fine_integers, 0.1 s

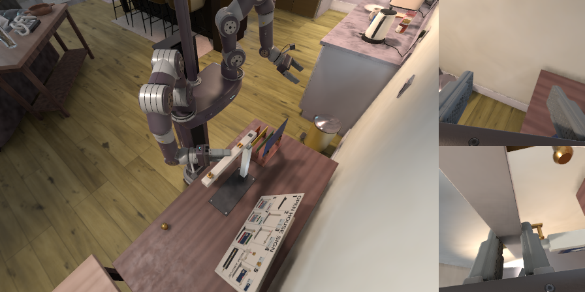R 362 -234 396, 76 65 0, 0 1 -100, 26. L 345 398 423, 81 30 -50, 29 -95 -10, 94. Base. Camera 630 -577 1071, -39 43 -81, 76 65 -2
36187,-23380,39611,-14585,6760,-6709,2576,34549,39810,42335,-25123,-3033,-14276,9400,0,0,0

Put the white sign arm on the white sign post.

36253,-23683,38849,-14543,6697,-6763,0,34541,39802,42340,-25129,-3036,-14273,9400,0,0,0
